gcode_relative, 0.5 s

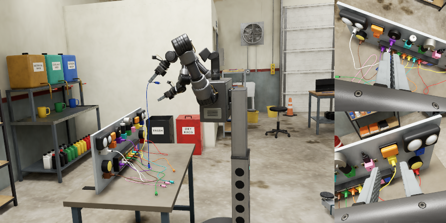R 528 -140 1272, 88 0 -48, 0 -100 0, 33. L 433 272 1454, 68 18 -71, 26 -97 0, 3. Base. Camera -303 2064 1584, 33 -93 -17, -95 -32 -5

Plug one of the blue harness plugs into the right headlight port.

T2 G91 G1 X0.0 Y0.0 Z0.0 A0.0 B0.0 C0.0 S4.2
